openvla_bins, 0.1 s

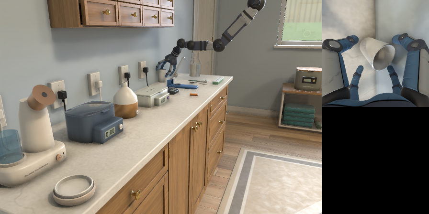R 24 -271 1945, -50 76 42, -25 -59 76, 107, tips 0 -61 147, 62 0 146, 0 61 147, -61 0 147. Base. Camera 389, -1 -96 -29

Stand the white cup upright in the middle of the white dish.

128 129 128 128 128 128 181 128 128 128 128 128 128 128 128 128 128 128 128 128 128 128
